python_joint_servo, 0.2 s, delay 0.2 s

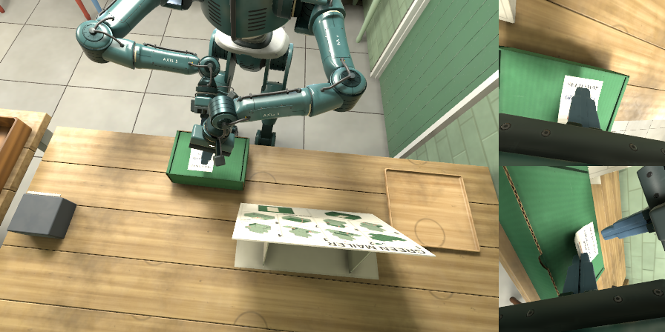R joints 87 22 -109 126 20 -88 16, 452 -17 109, 82 13 -56, 55 9 83, 0. L joints 88 23 -88 89 83 -71 77, 529 12 124, 21 -27 -94, 15 -94 31, 0. Torso joints 333. Base. Camera 820 210 829, -40 -9 -91, -25 97 2
right.servo_j([1.511, 0.379, -1.902, 2.194, 0.346, -1.541, 0.280])
right.gripper.move(0.000)
left.servo_j([1.529, 0.408, -1.544, 1.554, 1.444, -1.238, 1.339])
left.gripper.move(0.000)
torso.move(0.333)
base.move(0.000, 0.000, 0.000)

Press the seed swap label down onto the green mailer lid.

right.servo_j([1.498, 0.374, -1.910, 2.190, 0.331, -1.545, 0.287])
right.gripper.move(0.010)
left.servo_j([1.480, 0.363, -1.566, 1.518, 1.397, -1.197, 1.346])
